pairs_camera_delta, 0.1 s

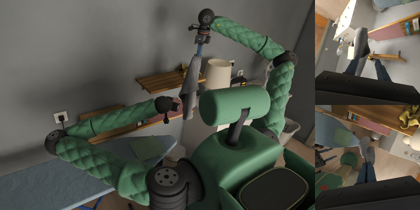R 246 -302 1208, -8 81 59, 47 -49 73, 3. L 88 0 1177, 31 0 95, -92 -24 30, 46. Base. Camera 975, 4 -85 -53

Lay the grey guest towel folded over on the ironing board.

R: position x=+0 y=+0 z=+0 rotation rx=-0.7 ry=+4.8 rz=+3.6 grip=-3 | L: position x=+14 y=+2 z=+2 rotation rx=+1.6 ry=-2.3 rz=-1.8 | base forward=+0 left=+0 turn_left=+0.0
